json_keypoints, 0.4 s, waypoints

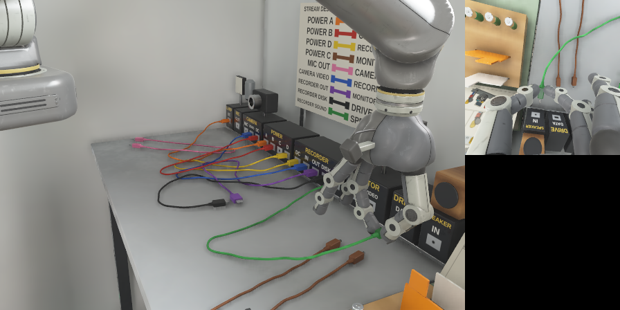R 409 -566 964, 1 2 -100, 15 99 2, 6, tips 0 -17 175, 30 95 176, 0 12 177, -30 95 176. Base. Camera -112 -824 1267, 62 71 -34, 75 -66 0
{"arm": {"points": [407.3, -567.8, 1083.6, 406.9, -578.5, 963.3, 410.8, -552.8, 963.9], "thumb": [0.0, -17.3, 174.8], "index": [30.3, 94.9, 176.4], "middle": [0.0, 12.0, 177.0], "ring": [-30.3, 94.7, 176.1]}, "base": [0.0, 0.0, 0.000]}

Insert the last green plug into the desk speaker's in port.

{"arm": {"points": [471.0, -579.3, 1049.2, 470.5, -588.1, 929.1, 473.6, -568.3, 929.3], "thumb": [0.0, -5.4, 170.0], "index": [30.3, 94.5, 176.6], "middle": [0.0, -6.2, 168.5], "ring": [-30.3, 95.6, 175.8]}, "base": [0.0, 0.0, 0.001]}
